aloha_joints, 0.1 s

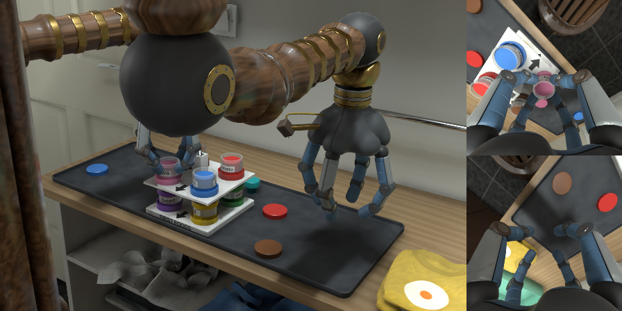R joints 8 -7 -2 99 0 -92 -1, 483 -280 123, 0 0 -100, 100 -8 0, 61, tips 0 -40 179, 41 0 179, 0 41 179, -41 0 179. L joints -10 -5 -11 97 -1 -92 16, 468 83 121, 0 0 -100, -100 9 0, 40, tips 0 29 178, 30 0 177, 0 -31 177, -30 0 178. Torso joints 763. Base. Camera -342 -539 571, 80 46 -39, 50 -86 1
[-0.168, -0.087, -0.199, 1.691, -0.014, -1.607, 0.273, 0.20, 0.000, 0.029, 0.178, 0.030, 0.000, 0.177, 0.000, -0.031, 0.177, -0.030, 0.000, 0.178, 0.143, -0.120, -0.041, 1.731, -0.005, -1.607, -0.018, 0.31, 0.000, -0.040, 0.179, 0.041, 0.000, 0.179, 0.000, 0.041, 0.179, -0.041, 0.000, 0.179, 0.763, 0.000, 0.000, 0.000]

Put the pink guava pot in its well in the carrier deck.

[-0.168, -0.088, -0.199, 1.692, -0.014, -1.606, 0.273, 0.22, 0.000, 0.030, 0.178, 0.031, 0.001, 0.178, 0.000, -0.032, 0.178, -0.031, 0.000, 0.178, 0.143, -0.120, -0.041, 1.731, -0.005, -1.607, -0.018, 0.32, 0.000, -0.040, 0.179, 0.040, 0.000, 0.179, 0.000, 0.040, 0.179, -0.040, 0.000, 0.179, 0.763, 0.000, 0.000, 0.000]
